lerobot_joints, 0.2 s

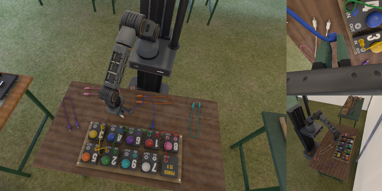R joints 6 42 86 10 59 -97, 562 -30 209, -10 16 -98, 99 -8 -11, 13. Torso joints 563. Base. Camera 952 184 1058, -52 -11 -84, -27 96 3
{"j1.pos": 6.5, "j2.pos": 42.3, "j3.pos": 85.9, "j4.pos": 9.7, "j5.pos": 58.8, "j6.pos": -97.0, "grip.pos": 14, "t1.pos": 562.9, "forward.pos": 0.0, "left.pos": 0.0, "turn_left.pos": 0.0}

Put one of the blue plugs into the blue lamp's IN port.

{"j1.pos": 13.5, "j2.pos": 51.7, "j3.pos": 78.6, "j4.pos": 25.0, "j5.pos": 57.2, "j6.pos": -112.1, "grip.pos": 0, "t1.pos": 562.8, "forward.pos": 0.0, "left.pos": 0.0, "turn_left.pos": 0.0}
